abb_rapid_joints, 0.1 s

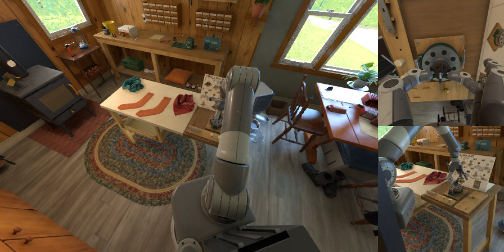R joints 27 53 1 80 -16 55 5, 641 -283 103, 0 0 -100, 71 -70 0, 31, tips 0 -30 158, 30 105 171, 0 24 160, -30 105 171. Torso joints 865. Base. Camera 12 137 895, 59 -16 -79, -26 -97 0
MoveAbsJ [26.8,53.2,1.3,79.9,-16.2,55.1,5.2], vmax, fine, tool0;
g_MoveTo 30.8;
Set_thumb [0.0,-30.0,157.6];
Set_index [30.3,105.0,171.3];
Set_middle [0.0,24.1,159.8];
Set_ring [-30.3,105.0,171.3];
Set_torso [865.3];
Set_base [0.0,0.0,0.0];

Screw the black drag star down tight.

MoveAbsJ [25.1,53.2,-1.3,79.9,-13.3,55.1,14.4], vmax, fine, tool0;
g_MoveTo 16.1;
Set_thumb [0.0,-24.0,154.6];
Set_index [30.3,98.0,175.3];
Set_middle [0.0,12.1,154.8];
Set_ring [-30.3,98.0,175.3];
Set_base [0.1,0.0,0.0];
